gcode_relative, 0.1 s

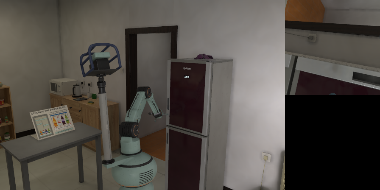R 428 -635 1036, 70 -64 -30, -14 -55 83, 142, tips 0 -82 147, 71 41 147, -71 41 146. Base. Camera -1460 849 1761, 81 -55 -21, -56 -83 0

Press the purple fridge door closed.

G91 G1 X-10.6 Y14.9 Z-0.5
